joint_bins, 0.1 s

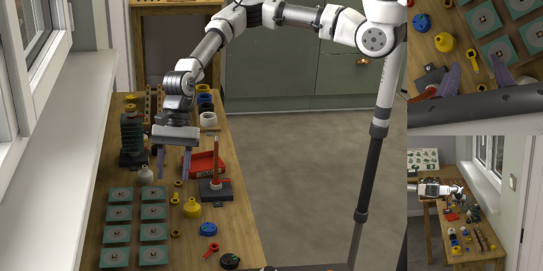R joints 38 95 -108 96 -73 44 -26, 785 185 63, 12 48 -87, 97 -25 -1, 50. Torso joints 665. Base. Camera 795 1219 737, -7 -87 -48, -100 8 0

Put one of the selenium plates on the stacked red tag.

126 133 124 130 121 121 150 126 128 128 128 128
